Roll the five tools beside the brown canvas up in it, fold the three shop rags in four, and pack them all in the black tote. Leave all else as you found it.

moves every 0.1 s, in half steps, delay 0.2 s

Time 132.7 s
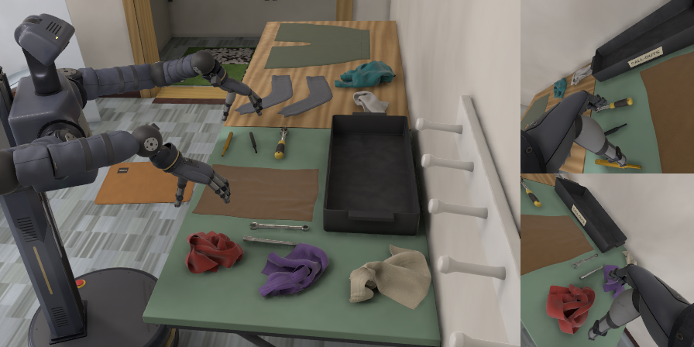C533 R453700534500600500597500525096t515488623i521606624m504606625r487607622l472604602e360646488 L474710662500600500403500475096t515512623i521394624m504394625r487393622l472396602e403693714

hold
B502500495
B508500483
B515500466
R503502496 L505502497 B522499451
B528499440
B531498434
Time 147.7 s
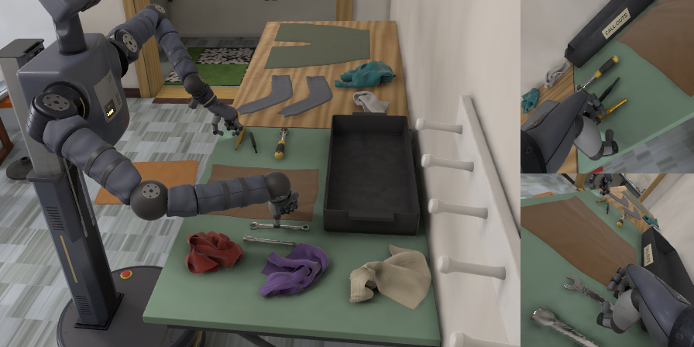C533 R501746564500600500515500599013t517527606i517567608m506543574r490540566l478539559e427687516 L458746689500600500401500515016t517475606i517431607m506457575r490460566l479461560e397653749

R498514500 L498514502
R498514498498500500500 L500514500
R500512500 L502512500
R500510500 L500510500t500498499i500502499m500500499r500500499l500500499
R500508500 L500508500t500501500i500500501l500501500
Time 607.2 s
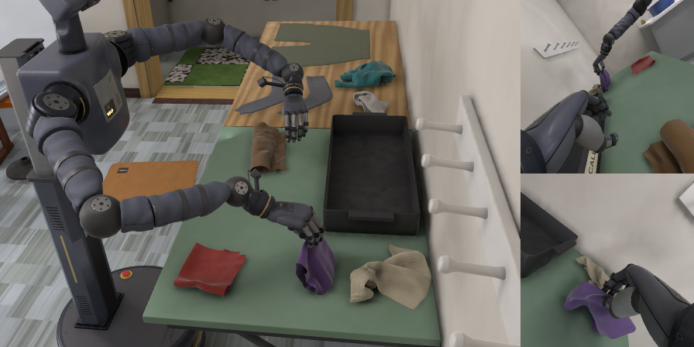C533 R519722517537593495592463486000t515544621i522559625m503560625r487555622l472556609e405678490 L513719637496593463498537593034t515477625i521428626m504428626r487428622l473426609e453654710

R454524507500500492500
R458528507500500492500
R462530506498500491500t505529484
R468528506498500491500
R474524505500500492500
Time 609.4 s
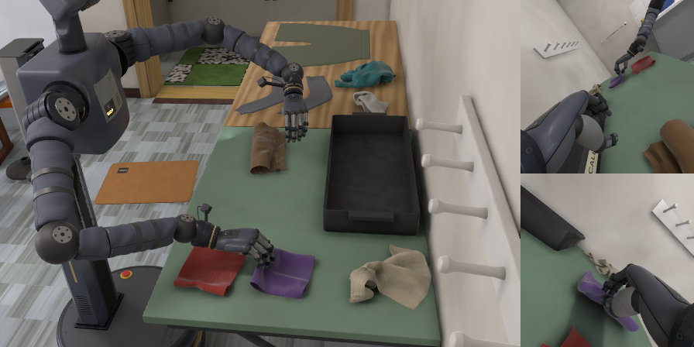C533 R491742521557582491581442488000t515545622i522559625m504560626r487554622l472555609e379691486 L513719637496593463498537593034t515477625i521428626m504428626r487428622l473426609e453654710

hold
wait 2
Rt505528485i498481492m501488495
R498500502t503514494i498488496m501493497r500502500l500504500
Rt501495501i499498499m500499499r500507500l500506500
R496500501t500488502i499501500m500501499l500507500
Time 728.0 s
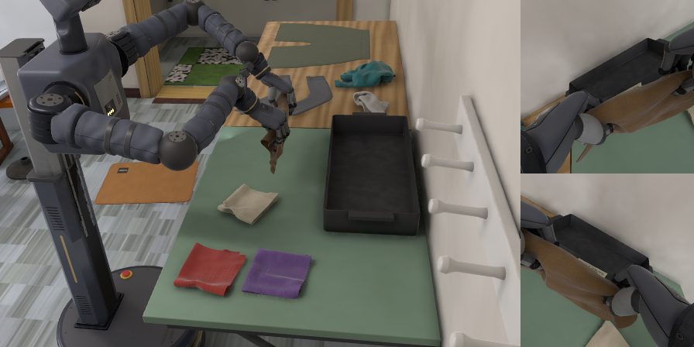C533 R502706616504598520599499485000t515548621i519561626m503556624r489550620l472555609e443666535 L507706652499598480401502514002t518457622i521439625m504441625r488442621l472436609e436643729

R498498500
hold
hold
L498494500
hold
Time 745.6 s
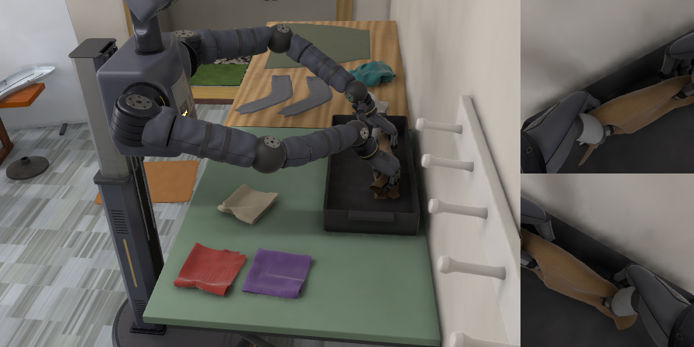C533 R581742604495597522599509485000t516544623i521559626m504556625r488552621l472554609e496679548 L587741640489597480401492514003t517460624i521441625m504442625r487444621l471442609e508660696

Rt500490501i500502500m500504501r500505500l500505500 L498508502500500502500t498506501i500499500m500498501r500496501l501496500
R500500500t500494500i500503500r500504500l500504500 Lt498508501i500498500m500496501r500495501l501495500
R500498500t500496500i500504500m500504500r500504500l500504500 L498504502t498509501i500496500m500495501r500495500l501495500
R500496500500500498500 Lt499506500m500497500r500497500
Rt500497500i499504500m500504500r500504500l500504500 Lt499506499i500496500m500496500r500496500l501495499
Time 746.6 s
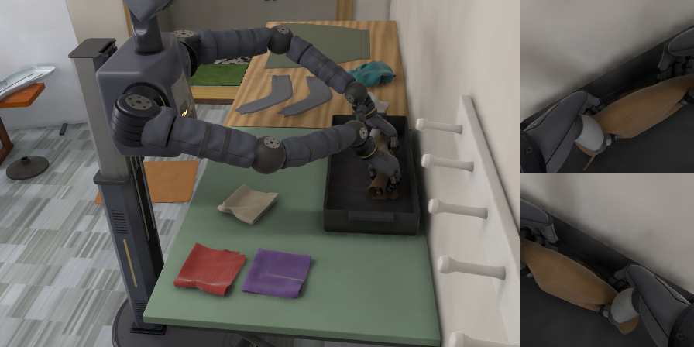C533 R581742604495597522599508485025t515527624i521568625m504566625r487567621l472569609e496680548 L586742640488597481402491515026t514475624i521434625m504434625r487434622l473430609e508660696

Rt500496500i500503500m500504500r500504500l500504500 Lt501503500i500496500m500496500r500496500l500497500
Rt500497500 Lt501503500l500497500
Rt500495500i500505500m500505500r500505500l500505500 Lt500505500i500496500m500495500r500495500l500496500
Ri500504500r500504500 Lt500503500
Lr500498500l500498500
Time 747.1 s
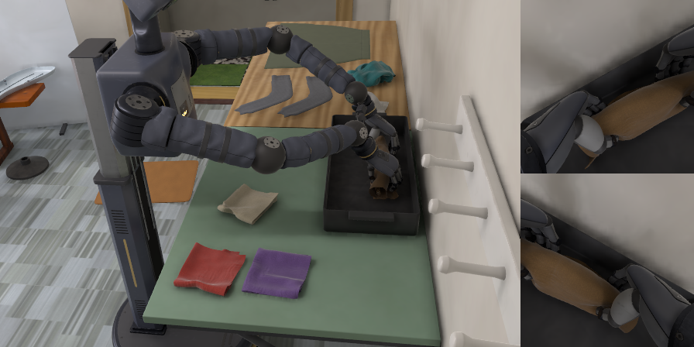C533 R581742604495597522599508485036t515521624i521572625m504572625r487573622l472575609e496680548 L586742640488597481402491515038t515480624i521427625m504427625r487427622l473425609e508660696

Rt500498500i500502500m500502500r500502500l500502500 Lt500502500i500497500m500497500r500498500l500497500
Rt500497500i500503500m500504500r500503500l500503500 Lt500503500i500496500m500497500r500497500l500496500
Rt500497500m500503500
hold
Rt500497500i500503500m500502500r500503500l500503500 Lt500503500i500497500m500497500r500497500l500497500
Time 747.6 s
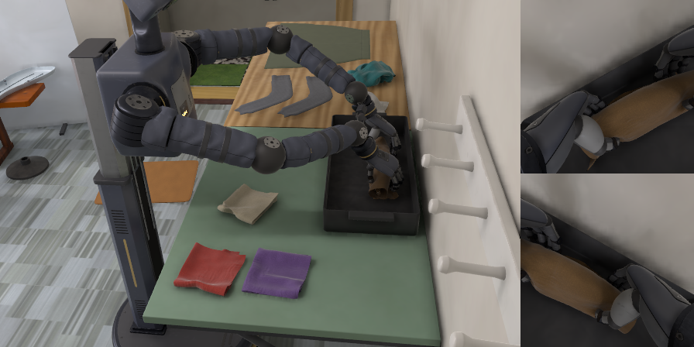C533 R581742604495597522599508485046t515516624i521578625m504578625r487578622l472580609e496680548 L586742640488597481402491515047t515484624i521422625m504422626r487422622l472420609e508660696

Rt500496500i500504500m500503500r500504500l500504500 L500500500t500503500i500497500m500497500r500496500l500497500
Rt500497500i500503500r500503500
hold
Rt500497500i500502500m500503500r500502500l501502500 Lt500503500i500497500m500497500r500498500l500497500
Rt500496500i500503500m500504500r500503500l500503500 L500500498t500504500i500496500m500496500r500497500l501499500
Rt500497500r500503500l500502500 Li500497500l501499500
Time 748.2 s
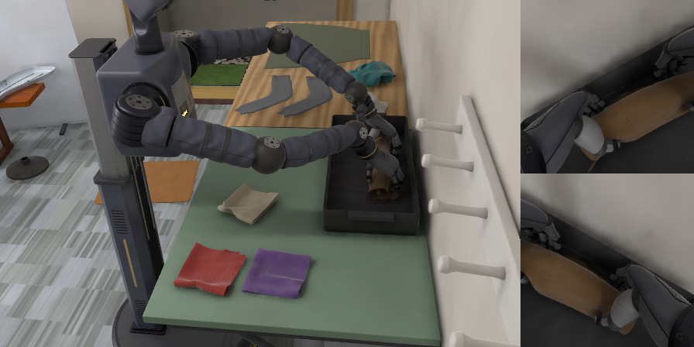C533 R581742604495597522599508485056t515511624i521582625m504582625r487583622l472585609e496680548 L586742640488597481402491515055t515488624i521418625m504418625r487417622l472415609e508660696

R502498498 Ll500498500
Rt500497500i500503500m500503500r500503500l500502500 Lt500503500i500497500m500497500r500497500l499496500
Ri500504500m500503500r500503500l501501500 Lt500503500m500497500r500496500l500498500
Rr500503500l500502500 L502500500r500497500
R500500500 Li500499500l500499500
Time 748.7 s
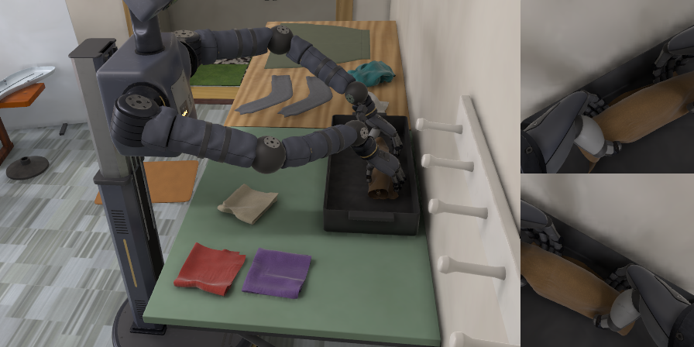C533 R581742604495597522599508485064t515507624i521586625m504587625r487587622l472589609e496680548 L587742640488597481402491515064t515492625i521414625m504414625r487413622l472411609e508660696

Rt500496500i500503500m500503500r500503500l500504499 Lt500503500i500497500m500497500r500497500l500498500
Ri500503500m500504500r500503500 Lt500504500i500496500m500496500l500496499
R500500500 Lm500497500
hold
Rt500497500i500503500m500503500r500503500l500503499 Lt500503500i500497500m500497500r500497500l500497499
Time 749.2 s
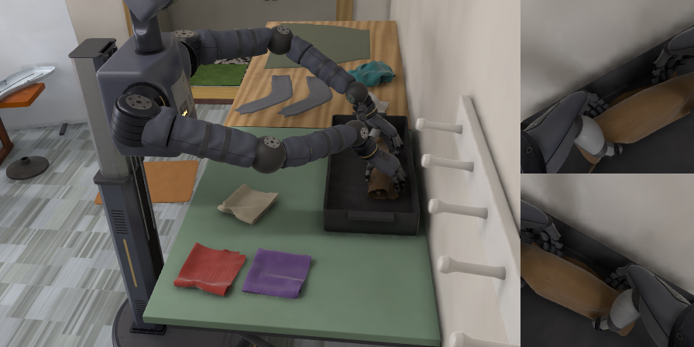C533 R581742604495597522599508485073t515503624i521591626m504591625r487591622l473592608e496680548 L587742640488597481402491515073t515497625i521409625m504409625r487409622l472408608e509661696

hold
R500500500
hold
Rt501498500i500502500m500501500r500502500l500501500 Lt500502500i500499500m500498500r500498500l500498499
L500500500
Rt500499500 Li500499500m500499500
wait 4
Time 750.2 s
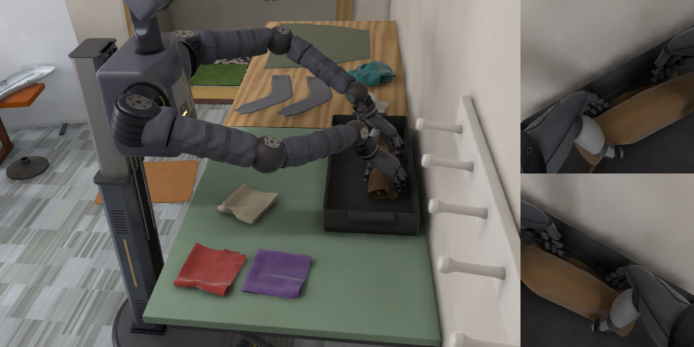C533 R581742604495597522599508485082t515498624i521595626m504595625r487596622l473595607e496680548 L587742640488597481402491515082t515502624i521405625m504405625r487404622l473405607e509661696

R502500500 L500500500
L502500500
hold
L500500500
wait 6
R498498498499500494500 L498498502499500494500
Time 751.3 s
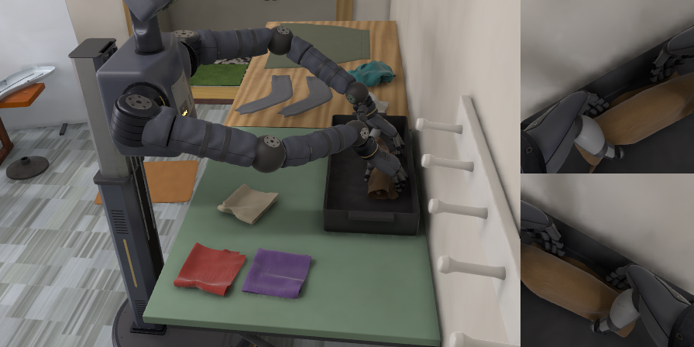C533 R582742604495597522599508485082t515498624i521595626m504595625r487596622l473595607e496679549 L587742640488597481402491515082t515502624i521405625m504405625r487404622l473405607e509661695

R495498497499500487500 L497498505499500487500
R491498494497500483500 L493496505498500481500
R491496496496500479500 L491494504496500479500
R491496496497502477500 L491494504495500476500
R490496498496502479500 L491496504497500477500
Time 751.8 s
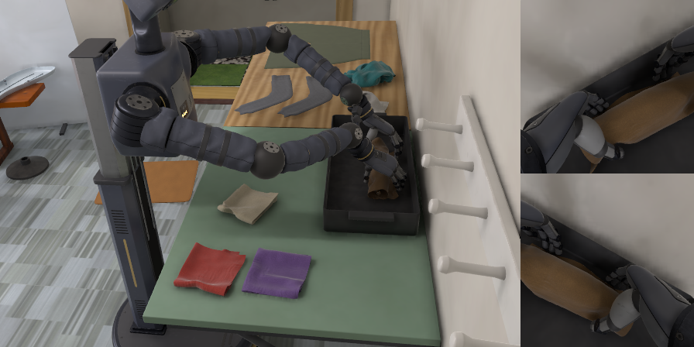C533 R581742603505598520599498485082t515498624i521595626m504595625r487596622l473595607e495681544 L587742641499598480401502515082t515502624i521405625m504405625r487404622l473405607e507660699

R492496498496500479500 L491496502497500477500
R492496500497500477500 L491496502497500477500
R490494500497500477500 L491494502497500477500
R489492502497500477500e493510484 L491492502497500477500
R491494502496500479500 L492494500497500477500
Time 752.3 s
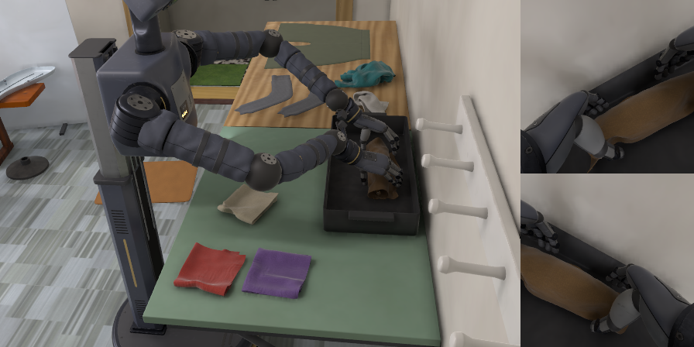C533 R580740602526595517596476485082t515498624i521595626m504595625r487596622l473595607e492685537 L585740641520595476404523515082t515502624i521405625m504405625r487404622l473405607e500667707

R494496501496500479500t500501500r500499500 L494496501497500477500i500501500r500501500l500499500
R496498501498500481500i500499500 L498496502496500481500t501495501i500503501m500501500
R500500500499500485500t500503500i500497500m500498500r500497500l500499500 L500498500497500485500t500497500i500502500m500503500r501503500l500501500
R509500498t500508501i500496501m500497500 L509500498t500493501i500504501m500502500
R517500495t500503500i500498500r500497500l499498501 L517502495t501482500i499509500m500505500r500504500l500503501e508500489
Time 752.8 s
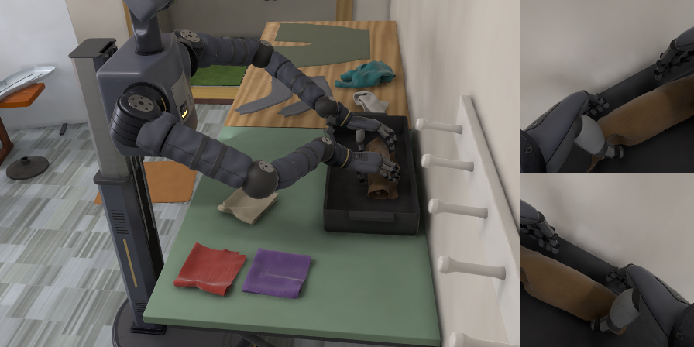C533 R579738603544589514590458486080t515499624i521595626m504595625r487595622l473595607e490689534 L584739641538589473410542513079t515500625i521407626m504405625r487405622l473405607e492678712

R523500497t500506500i500497500r500498500l499501500 L524502495t500501500i500499500m500501500e515496485
R525502497t501516500i500492500m500496500r500496500l499499500 L525502497t500493500i500504500m500504500r500504500l500504502e514498484
R523500497t500501500i500497500m500496500 L523500497500500498500t500505499i500500499m500503500e514500484
R521498496t500502500r500494500l500496501 L521498496t500497500i500502500m500502500r500504500l500503501
R517500497t500513498i500493500m500494500r500493500l500495500 L519498498t501483498i500508500m500505499r500504500l500504500
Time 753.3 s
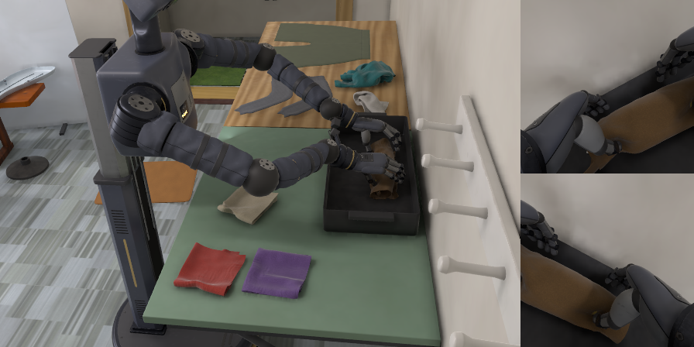C533 R584739602545588514589456486061t516512625i521587626m504590625r487590622l472590609e491688537 L590739641539588473411544513065t515491625i521412626m504410625r488411622l473409608e494680710

R517500497t500499499i500497499m500496500r500497500l500498500 L517498497t500498500i500503500m500504500l500503500
R513500497t500500499i500500499m500498500r500497500l500498500 L513500497t500501499i500500499m500502500r500504500l500504500
R511498498t499491500i500502500r500501500l500501500 L511500498t499508499i500498499m500501500r500501500l500499500
Lt499506499i500499500l500499500
R502500500 Lr500499500
